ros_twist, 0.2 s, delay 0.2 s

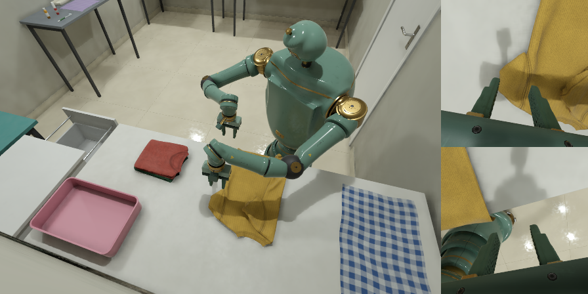R 391 -135 93, 0 0 -100, 56 -83 0, 46. L 610 71 101, 7 8 -99, -61 79 2, 44. Base. Camera 858 490 964, -34 -52 -78, -81 58 -3

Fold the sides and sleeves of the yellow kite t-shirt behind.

right_twist: {linear: {x: -0.003, y: 0.108, z: -0.019}, angular: {x: -0.03, y: -0.01, z: 0.10}}
right_gripper: {position: 0.040}
left_twist: {linear: {x: 0.084, y: 0.015, z: -0.010}, angular: {x: 0.03, y: -0.05, z: -0.03}}
left_gripper: {position: 0.044}
cmd_vel: {linear: {x: 0.000, y: 0.000}, angular: {z: 0.00}}
